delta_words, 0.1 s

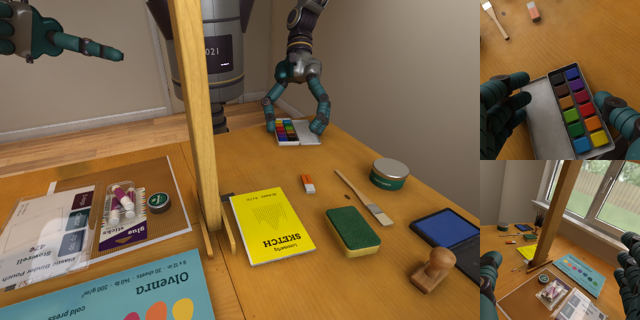R -388 93 575, 80 7 -60, -54 -35 -76, 202, tips 0 -119 232, 37 116 235, 0 116 235, -37 116 235. L 167 375 727, -10 78 -61, -93 14 33, 111, tips 0 75 232, 37 -64 235, 0 -64 235, -37 -77 234. Camera 413, -1 58 82, 100 2 0

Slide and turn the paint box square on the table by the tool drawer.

R tipaway 0 L right 7 down 1 away 4 cw 10 tipleft 1 close 4t500496500i500500500m500500500r500508500
